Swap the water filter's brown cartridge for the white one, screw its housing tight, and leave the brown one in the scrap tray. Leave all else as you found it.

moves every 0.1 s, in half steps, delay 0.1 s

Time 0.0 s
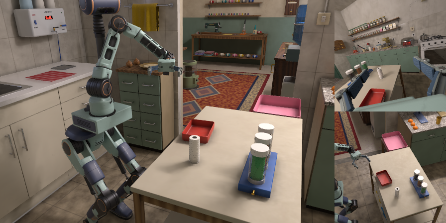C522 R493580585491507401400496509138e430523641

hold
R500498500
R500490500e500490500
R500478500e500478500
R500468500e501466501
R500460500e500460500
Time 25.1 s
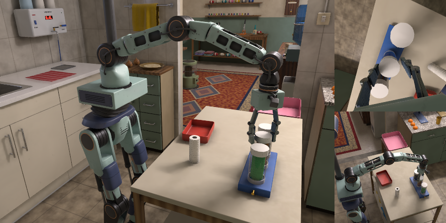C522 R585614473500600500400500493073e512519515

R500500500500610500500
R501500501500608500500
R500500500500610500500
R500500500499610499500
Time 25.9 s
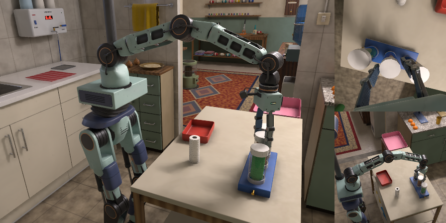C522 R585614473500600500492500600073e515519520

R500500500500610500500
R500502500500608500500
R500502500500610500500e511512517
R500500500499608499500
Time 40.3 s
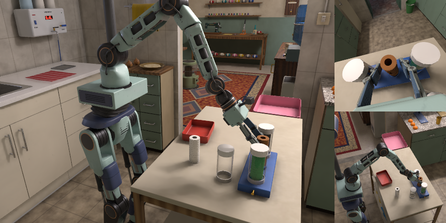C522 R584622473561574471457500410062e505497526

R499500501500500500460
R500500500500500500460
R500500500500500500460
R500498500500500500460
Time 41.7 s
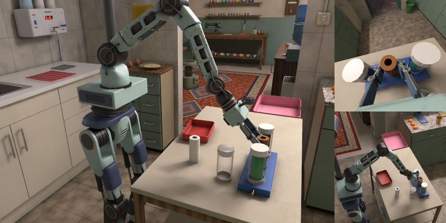C522 R584622473561574471457500410042e505497526

R487452518500502500500
R472466537500504500500
R458482561500504500500
R445498576500506500500
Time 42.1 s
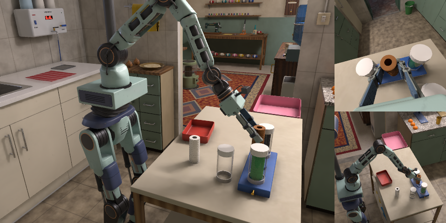C522 R581613477561574471456500410042e501489531

R439506579500508500500
R439508579499508501500
R439508581499506501500
R442508582501506501500e494492588
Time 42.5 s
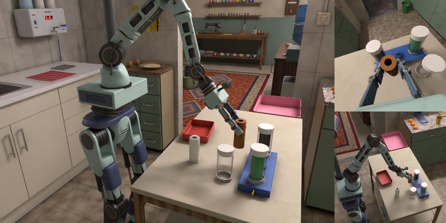C522 R567614496559574467451500413042e501484549

R443510583501508501500e490496586
R446510586500508500500
R450508588500508500500
R453508588500506500500
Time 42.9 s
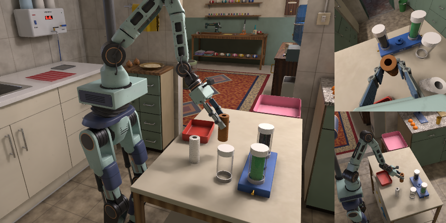C522 R554615515557574464446500416042e499483568

R456510591500506500500
R459510591500508500500
R462510594501508501500
R464510596501506501500
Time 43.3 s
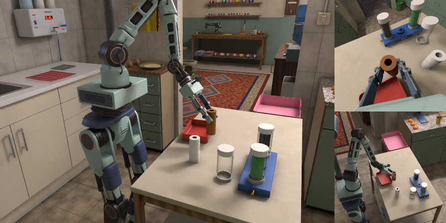C522 R544617534555574461442500419042e492484588

R469510595500506500500e430522607
R472510590499506501500e420530608
R478508578500506500500e422528587
R484506559e437524562
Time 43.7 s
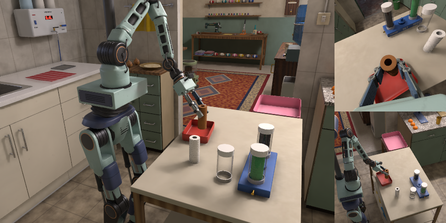C522 R538619554553574458438500421042e477488611

R492504529e465514533
Re491502508
hold
hold
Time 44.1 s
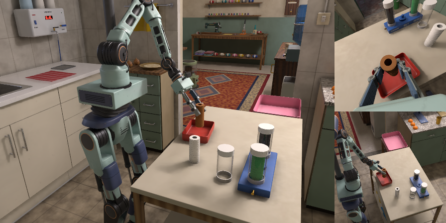C522 R536620560553574458437500422042e468492620

hold
hold
hold
R500520500
R500540500
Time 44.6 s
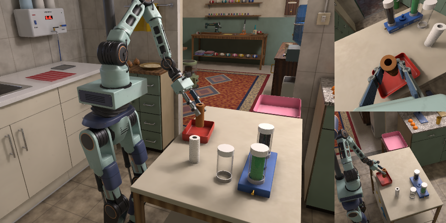C522 R536620560553574458438500422042e469492619

R500544500e539532504
R499540501e534528501
R497532500e525522501
R500520500501500501524e517514501
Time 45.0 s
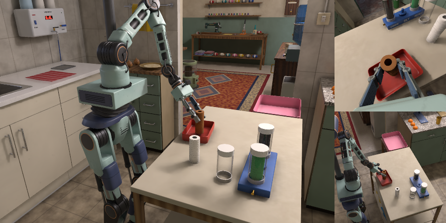C522 R536630560553574458437500422042e476499621

R500510500e508506500
Re503500497
R500500500
hold
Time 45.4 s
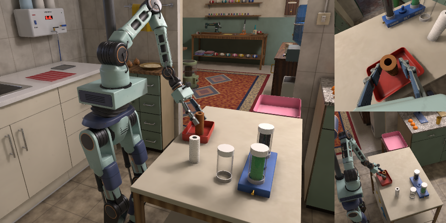C522 R536632560552574458437500422066e478501621

hold
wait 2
R500474500
R500446497500500500510
R496428487500502500500
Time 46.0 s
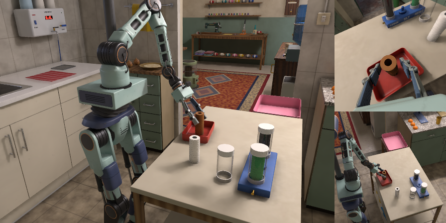C522 R536630560552574458437500422066e476499621

R490424471499506499500
R483446450499518499500
R478472430497530500500
R475492414497536500500
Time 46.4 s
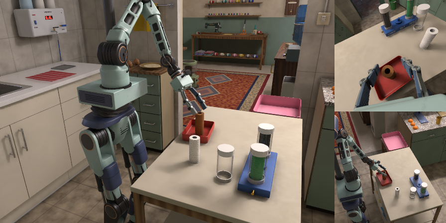C522 R534616556551574457435501424076e466488617

R471502407499536499500
R468506401500536500500
R469506403499536501500
R471506407497536500500
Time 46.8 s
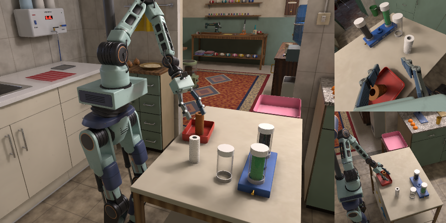C522 R528615534536574443415500447076e474492616

R472506411499534499500
R476504424500528500500
R482502446500520500500
R490500474
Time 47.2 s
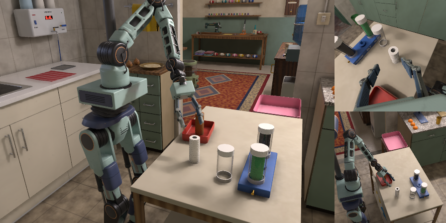C522 R522616515521574436405500469076e486496611

R496500493
hold
hold
hold
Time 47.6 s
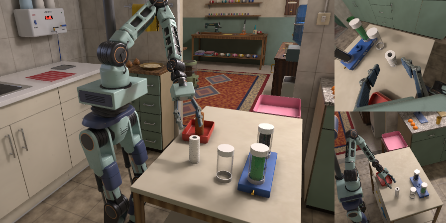C522 R521616511519574435404500473076e489496609

hold
hold
R503520483
R508540465e564508434
R512554451e578516416
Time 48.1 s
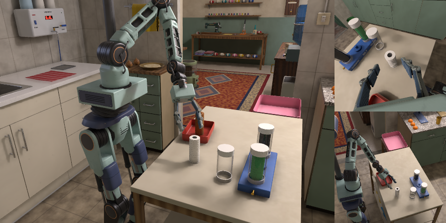C522 R521619509519573435404500473076e491497607

R510558449e575524411
R509552456e562528423
R507540466e543524441
R503524480e524514464
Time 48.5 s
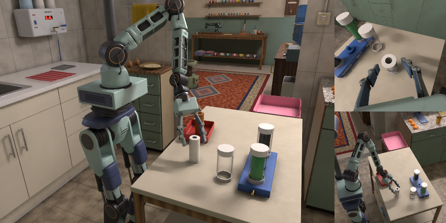C522 R523631499518573435404500473076e507502590

Re508502485
hold
R500498500500500500460
R500500500500500500460
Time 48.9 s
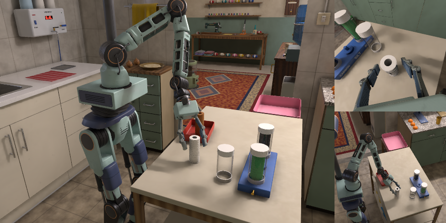C522 R524632497519573435404500473076e510504585

R500500500500500500460
R500500500500500500460
R500500500500500500460
R500500500500500500460
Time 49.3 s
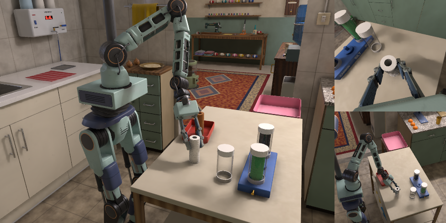C522 R524632497519573435404500473044e510504585

R500500500500500500490
R500500500500500500490
R500500500500500500490
hold
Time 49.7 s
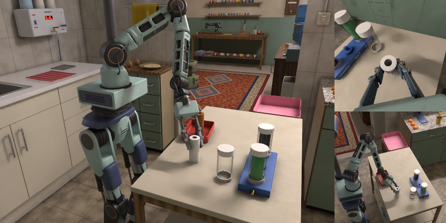C522 R524632497519573435404500473041e510504585

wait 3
R504480499
R513460496500498500500
R536456486500486500500
R560464477500474500500
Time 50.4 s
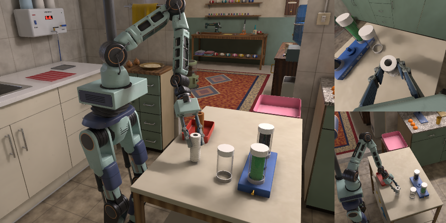C522 R525628497519574435404500472041e508501586

R577470471500468500500e495462431
R583472469500466500500e497466423
R586472469499464499500e494470421
R586472469500464500500
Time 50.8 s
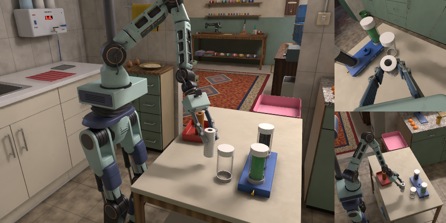C522 R538622492531574440411500455041e506493573

R587472468501464499500e491480426
R586474469501466499500e491484423
R585478467500464500500
R585482465500464500500
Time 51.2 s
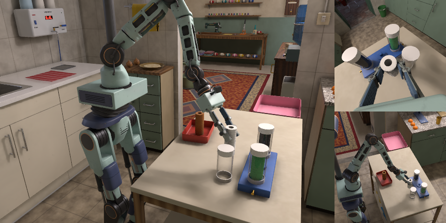C522 R557616485545574450426500433041e505488557

R583490463501464499500
R580494463501466499500
R566496468500472497500
R546498476500480497500
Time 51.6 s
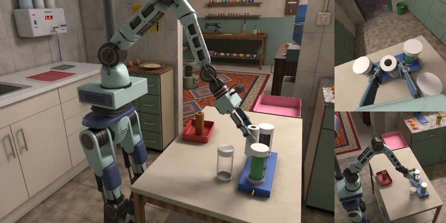C522 R578613476558574465449499414041e502489535

R523500489
hold
hold
R501502501
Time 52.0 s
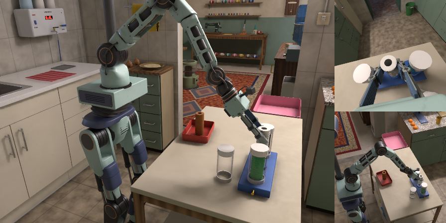C522 R585612473561573471457500410041e500491526

hold
R500500500
hold
hold
hold
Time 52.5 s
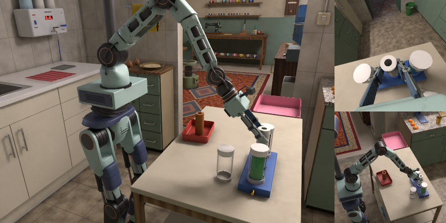C522 R585613473561573471457500410041e500491526

R500512500
R500522500
R500522500
R500518500
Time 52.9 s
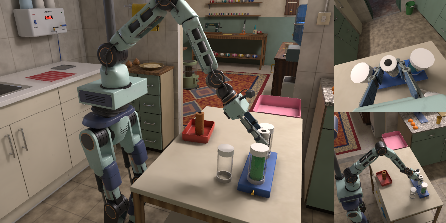C522 R585616473561573471457500410041e502492526

R499520501
R500522500
R500522500
R500520500
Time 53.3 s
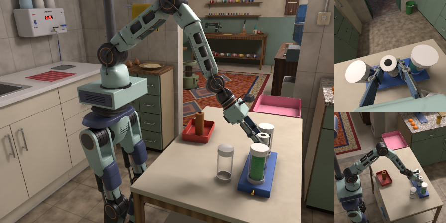C522 R585620473561573471457500410041e505496526

R500512500
hold
hold
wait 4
R499504501501500501521
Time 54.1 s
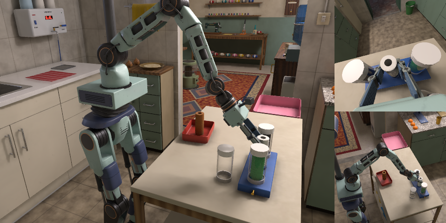C522 R585622473562573471457500410041e506498527

hold
hold
hold
hold
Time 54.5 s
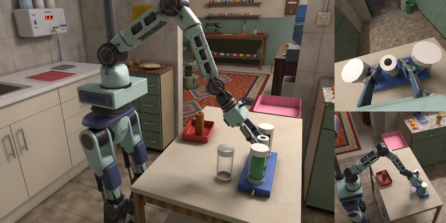C522 R585623473561574471457500410062e506498526

hold
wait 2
R490476504e483478499
R478450509e466454505
R462428509e449436507
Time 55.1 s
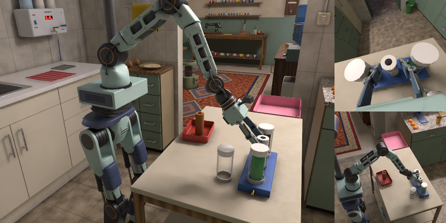C522 R583619474561574471457500410062e505496526

R452426507501500501518e435432501
R450446503508500512500
R453470497513502523500
R459482486513504523500
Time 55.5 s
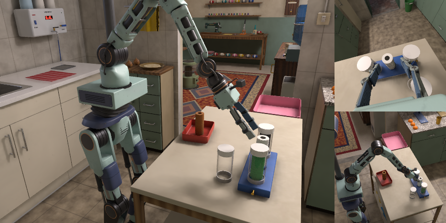C522 R573606475557578473456501410076e491482525

R465486483512504522500e420506403
R467490482515504522500e429518410
R458494479516506526500e446524425
R451500483519508529500
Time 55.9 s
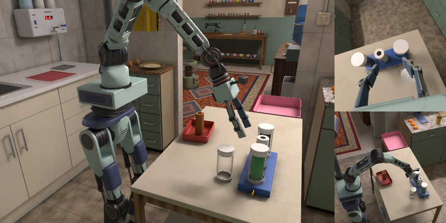C522 R565603472541589480453502412080e475482507

R448502480520508530500
R448504480519508532500
R454510483519508532500
R465518489517508530500
